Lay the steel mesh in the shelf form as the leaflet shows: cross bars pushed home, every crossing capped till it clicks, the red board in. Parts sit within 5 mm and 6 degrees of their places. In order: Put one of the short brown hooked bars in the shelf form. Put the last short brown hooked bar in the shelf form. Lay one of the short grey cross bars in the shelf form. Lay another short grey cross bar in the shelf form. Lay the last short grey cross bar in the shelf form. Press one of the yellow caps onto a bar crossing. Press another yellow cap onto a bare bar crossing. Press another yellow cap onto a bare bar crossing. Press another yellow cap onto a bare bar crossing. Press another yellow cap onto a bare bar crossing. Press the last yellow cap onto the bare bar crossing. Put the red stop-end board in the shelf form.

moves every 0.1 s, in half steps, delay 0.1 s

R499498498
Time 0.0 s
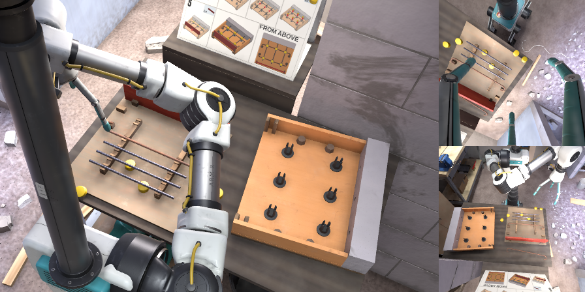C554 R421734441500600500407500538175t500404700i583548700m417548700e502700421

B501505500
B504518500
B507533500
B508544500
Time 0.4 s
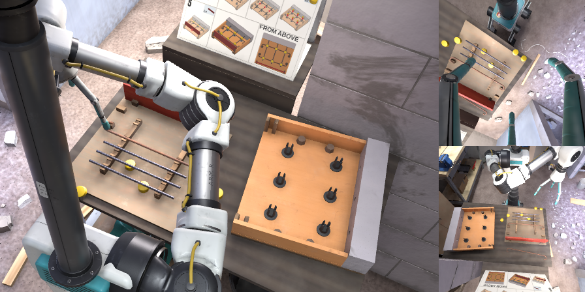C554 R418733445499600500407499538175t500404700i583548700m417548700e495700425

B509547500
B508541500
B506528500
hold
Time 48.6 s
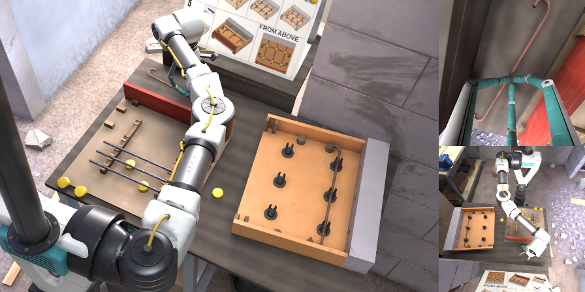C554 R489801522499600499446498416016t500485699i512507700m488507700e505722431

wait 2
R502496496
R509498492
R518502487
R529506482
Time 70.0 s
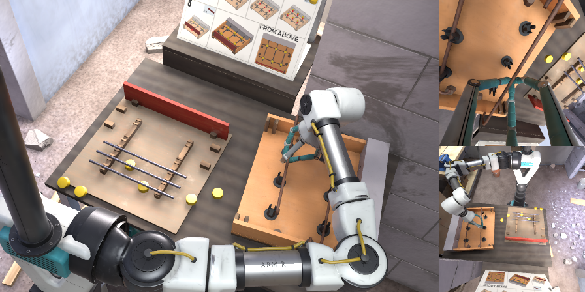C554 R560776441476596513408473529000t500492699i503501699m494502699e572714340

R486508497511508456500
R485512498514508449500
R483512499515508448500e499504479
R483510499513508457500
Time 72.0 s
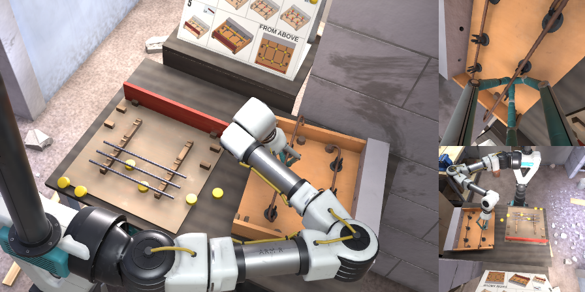C554 R561787444539591515412532536000t500492699i503501700m494503699e571718350

R508522505495494538500
R510520505494492548500t500504499e503490470
R509514506497492549500
R506510506499494540500i492496497
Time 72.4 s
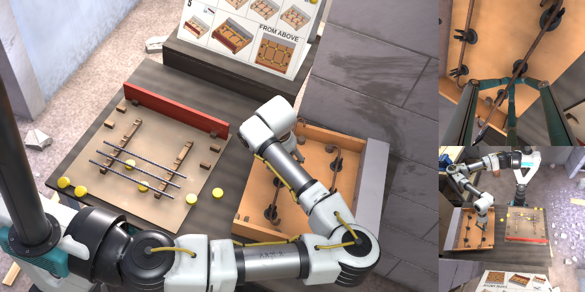C554 R561792445516598513406511532000t500492699i503501700m494503699e571717346

R502504503499496526500t500500499i497499498m503499498
Rt500495500i505504499m496503499
Rt500491501i511507500m491506500
R497498499
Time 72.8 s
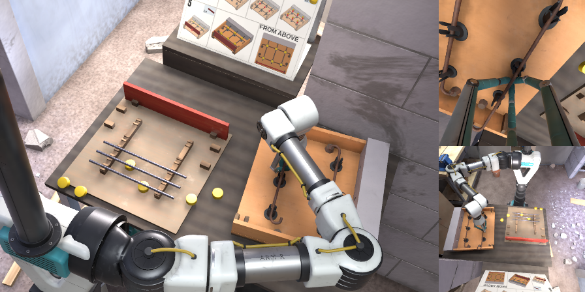C554 R561792445504599513405500530010t500487699i508505699m490505699e572717345

hold
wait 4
R498496501
R498488501
R498478501
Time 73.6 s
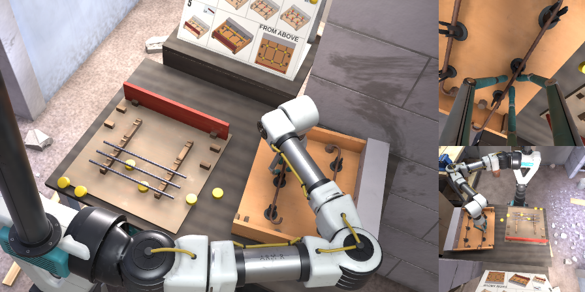C554 R561792445504599512405500530021t500483700i514508700m485508699e572717345

R495464496
R493458488t500498500i502501500m498501500
R487464468
R481476446
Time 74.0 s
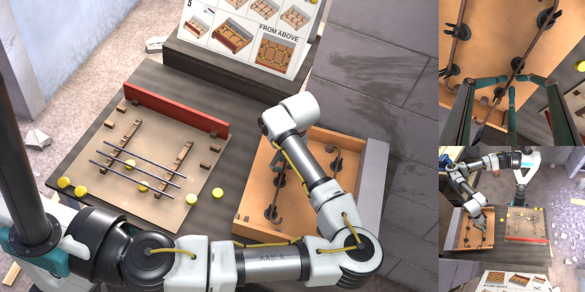C554 R560787445504599513405500530023t500482700i515509700m484509699e572716344

R474490429
R471498422
R474502429
R479502442
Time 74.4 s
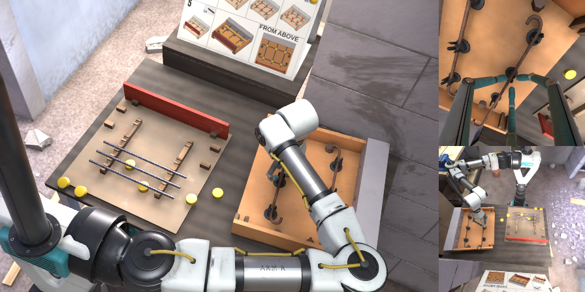C554 R557786433505599513405500530025t500481700i516509700m483509699e571716332

R485500464
hold
hold
hold
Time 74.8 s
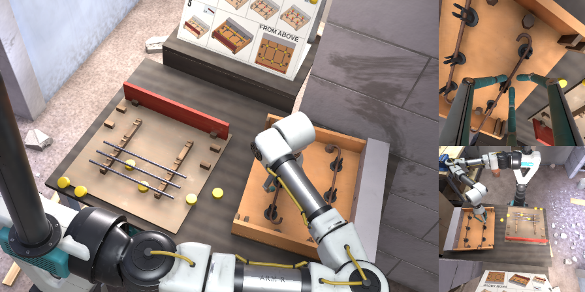C554 R555786427504599513405500530025t500481700i516509700m483509699e571716328

hold
R497504499
R497512499
R497524499
R498532501
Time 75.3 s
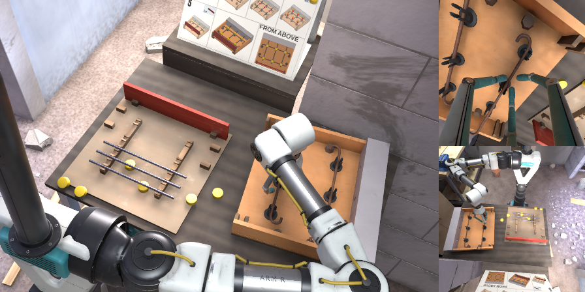C554 R555788427504599512405500530025t500481700i516509700m483509699e571717329

R498532501498502501500
R497526499
R497514499500500500500
hold
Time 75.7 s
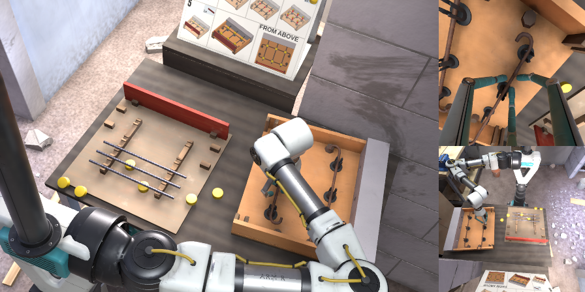C554 R555793427504599512405500531025t500481700i516509700m483509699e571718329

hold
Rt500503500i497498500m502499500
Rt500506500i495497500m504498500
Rm504498500
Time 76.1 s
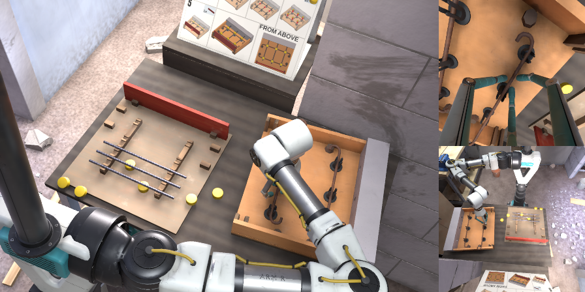C554 R555794427504599512405500530019t500484700i514508700m485508699e571718329

Rt500506500i495497500m504498500
Rt500505500i495497500m504498500
Rt500506500i495497500m504498500
Rt500500499i495497500m504497500
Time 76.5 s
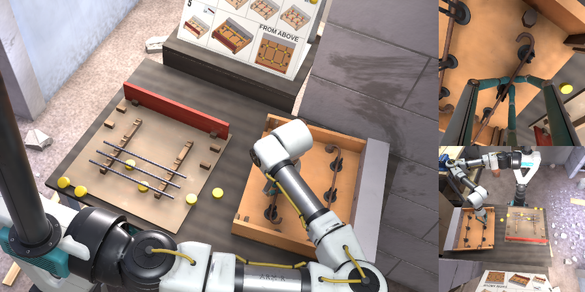C554 R555794427504599512405500530007t500491700i507504700m490506699e571718329

Rt500499499i495497500m504497500
Rm504498500
R497494499498500501500m504498500
R497490499496500500500i497498499m502499500
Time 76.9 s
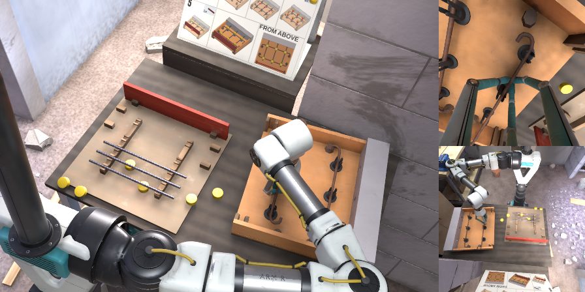C554 R555794427504599512405500530003t500489699i504502700m494503700e571718329

R496488493496500500500t500505498i491495496m507497497
R493488485t500506498m507496496
R492494479
R492500479
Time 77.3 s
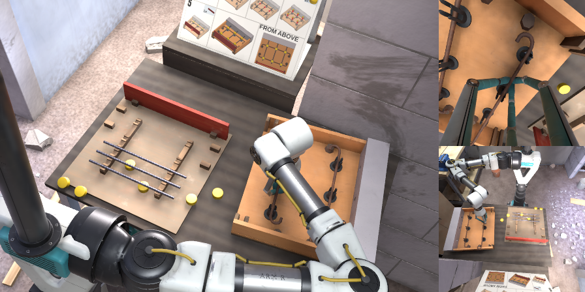C554 R554793425503599510405500530000t500490699i504501700m494502699e571717328

R491504485502500499500
R494508490504500500500m507497498
Rt500502500i496499498m503499499
Rt500496500i505504499m496503500
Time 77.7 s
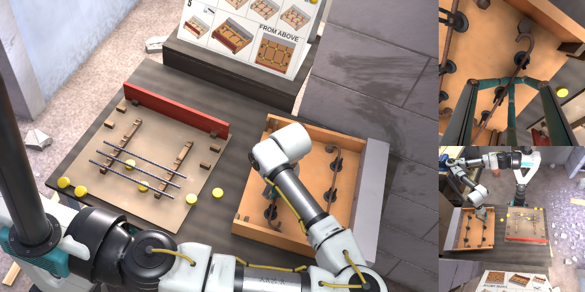C554 R554794424504599511405500531000t500491699i503501700m494502699e571718326

Rt500492501i511507500m491506500
Ri511506500
hold
hold
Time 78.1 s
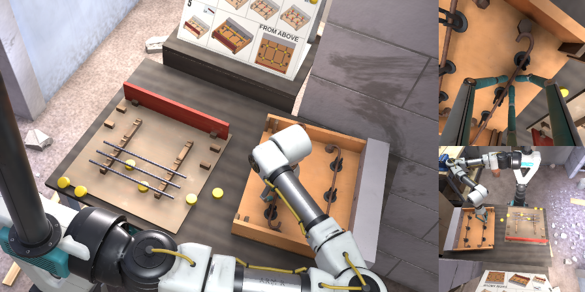C554 R554794424503599512405500530021t500483700i515508699m486508699e571718325

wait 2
R496498498
R496496498
R497488495
R498476497
R497460499
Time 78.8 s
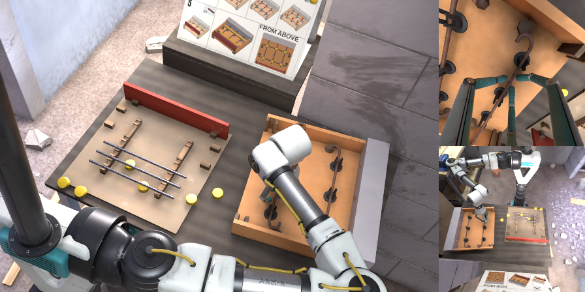C554 R554793423503599512405500530021t500483700i515508699m485508699e571718325

R500450507t500498500i501501500m498501500
R505454527e504486526
R515466552m499501500
R521482574
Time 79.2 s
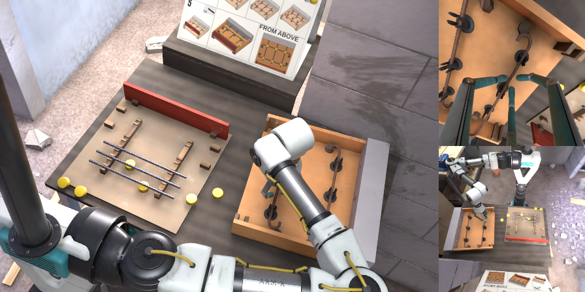C554 R554786426503599512405500530025t500481700i516509699m484509699e571716329

R527492587
R527498591
R527498591
R522498578
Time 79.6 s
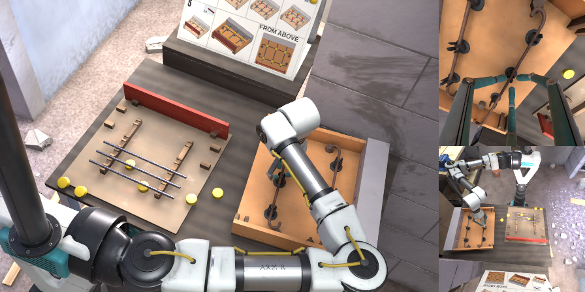C554 R559785440503599511405499530025t500481700i516509699m484509699e572715343

R517498562
R508498537
hold
hold
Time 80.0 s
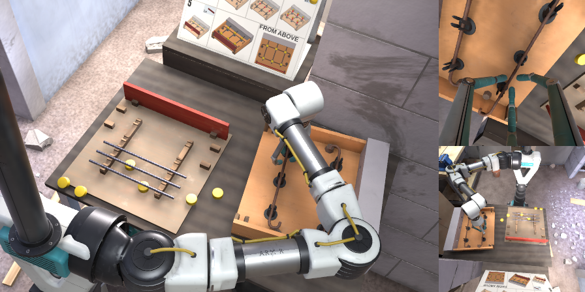C554 R562785450503599511405500530025t500481700i516509699m484509699e571716351

hold
hold
R499502498
R499508498e500498500
R499516498
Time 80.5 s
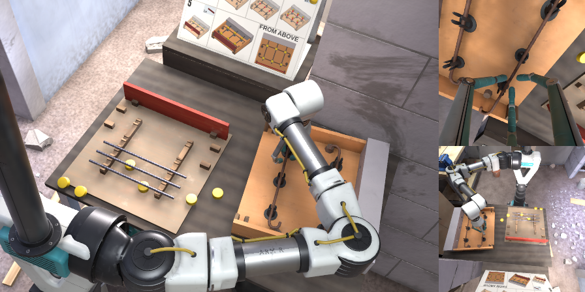C554 R562786451503599512405500530025t500481700i516509699m484509699e571716351

R498520501501500497500
R498520501
R497516499
R497508499
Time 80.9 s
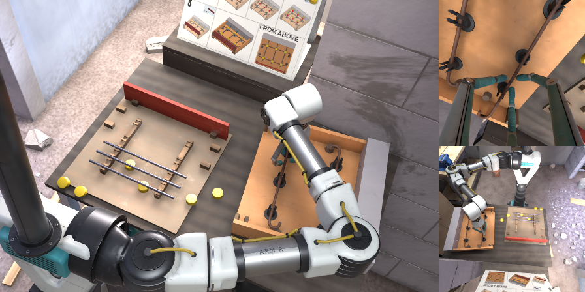C554 R563789451504599512405501530025t500481700i516509699m484509699e571716351

hold
hold
Rt500503500i498499500m502499500
Rt500506500i496498500m504498500
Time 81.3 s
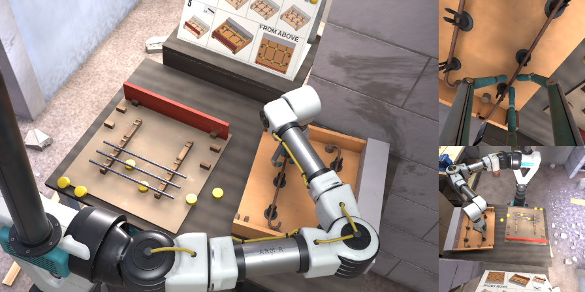C554 R563790451504599512405501530024t500482700i516509699m484509699e571716351

Ri496498500m504498500
Rt500506500i496498500m504498500
Rt500506500i496498500m504498500
Rt500506500i496498500m504498500
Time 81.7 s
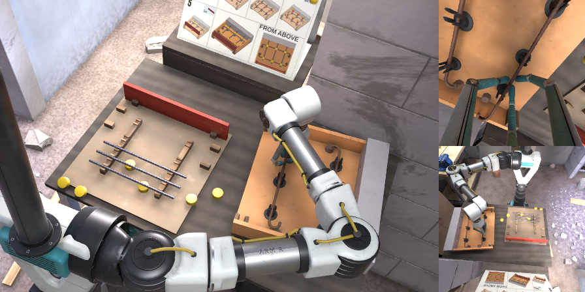C554 R563790451504599512405501530010t500490700i511506699m489506699e571716351

Rt500506500i496498500m504498500
Rt500500499i496498500m504498500
R496498498i496497500m504497500
R495498496i496497500m504497500
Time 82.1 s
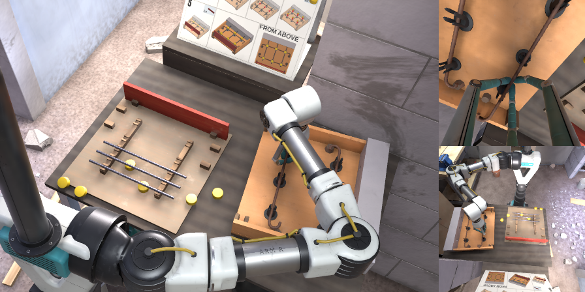C554 R563791451504599512405501530003t500491700i506504700m494504700e571717351

R495498491i499499500m501499500
R493498485t500505498i495497497m505497497
R491500482498500501500t500507498i493496496m507496496
R493506485495500503500
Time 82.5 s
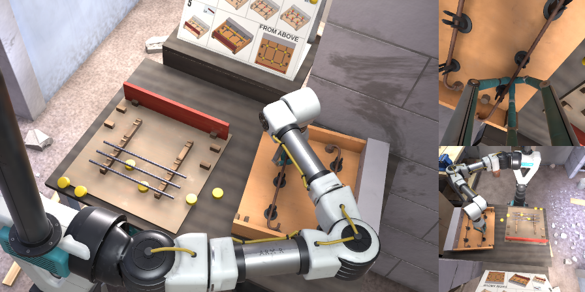C554 R562791449504599512405501530000t500492699i505503699m495503699e571717349

R494514490490500503500
R495520496486500504500
R497522499484500505500
R498520501486500504500
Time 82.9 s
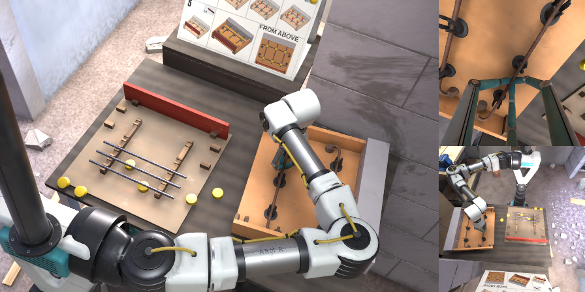C554 R561794448502600505405500530000t500492699i505503699m495503699e571717353

R498516501490500503500i494497498
R497508499494500501500
hold
hold
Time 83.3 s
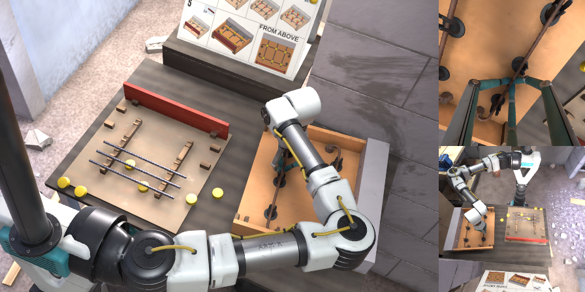C554 R561797447500600500405500530000t500493699i505503699m495503699e570718356

hold
Rt500503499i496497498m504497498
R497494499t500498499i502501499m498501499
Rt500492500i508505500m492505500
R497490499t500491501i510506501m490506501
R496474498t500493501
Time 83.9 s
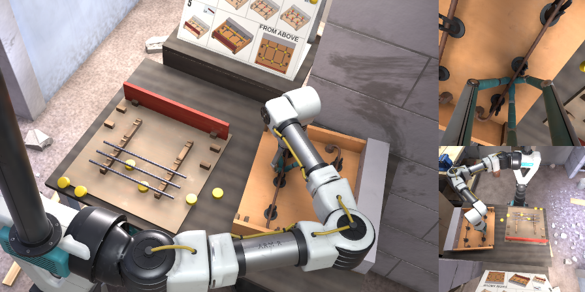C554 R561797447500600500405500530011t500487699i510506699m490506698e570718356

R493452500500502500500
R479424501500510500500t500496500i504502500m496502500e499474503
R459406502500520500500e498466508
R425412504500536500500e495466519
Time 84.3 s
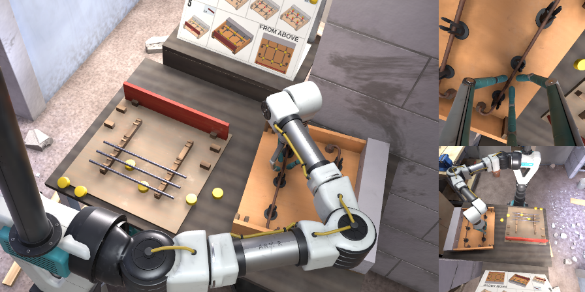C554 R560788448500600500406500533026t500481699i517509699m483510699e570714356

R392432507500550500500
R366460511500562500500
R353480512499570498500
R346490512498574501500e482490567
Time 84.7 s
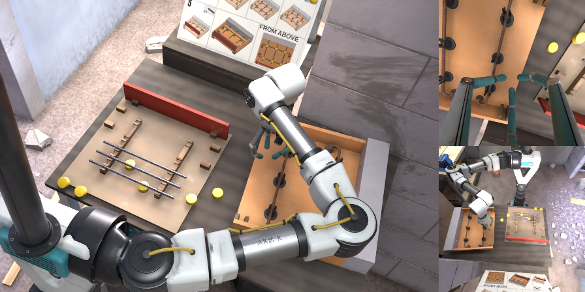C554 R542778449501600500420500559029t500479700i518510699m482510699e569711363

R343496511498576501500e480488568
R344498508499576503500e472488578
R344498508501576502500e467486581
R344498508501576502500
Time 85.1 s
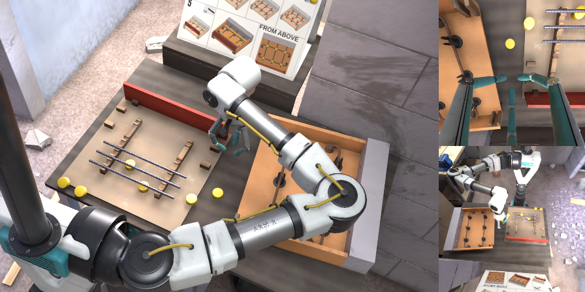C554 R516777451501600499453501588029t500479700i518510699m482510699e564708376

R343498511500576500500
R343498511499576503500
R343498511501576502500
R346504509501574502500e432490595
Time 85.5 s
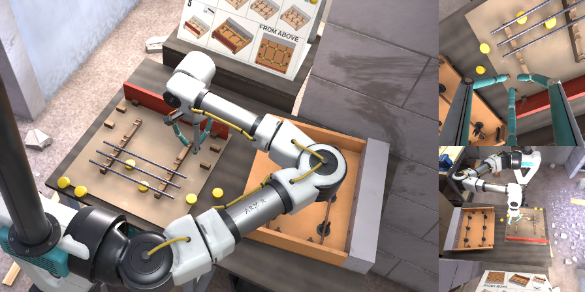C554 R489777453501600499495501600029t500479700i518510699m482510699e554706394

R355512508500570500500e428492590
R378536507501560502500e435506574
R405556506501548502500
R440564501501530502500
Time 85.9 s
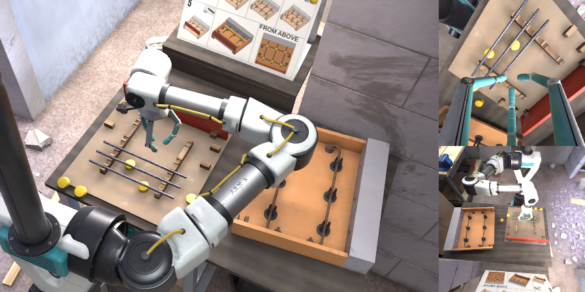C554 R466781454501600499534501594029t500479700i518510699m482510699e542706408

R468556501
R487536501501506502500
R495516499
hold
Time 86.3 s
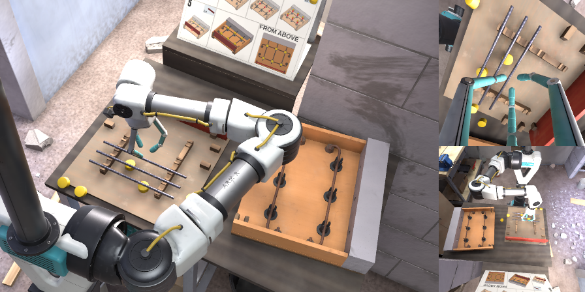C554 R460790455500600499543501590029t500479700i518510699m482510699e540710411

hold
hold
R497510499
R496522498
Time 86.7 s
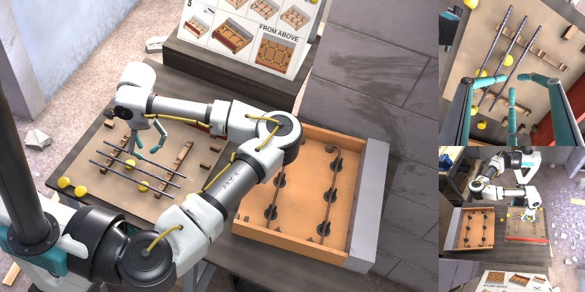C554 R460791455500600499543501590029t500479700i518510699m482510699e540711411

R496536498
R497542499
R499538498
R499530498
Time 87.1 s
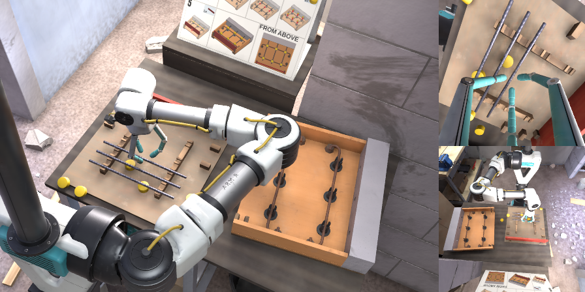C554 R460797455500600499543501590029t500479700i518510699m482510699e540715411

R497516499
R497508499
hold
hold
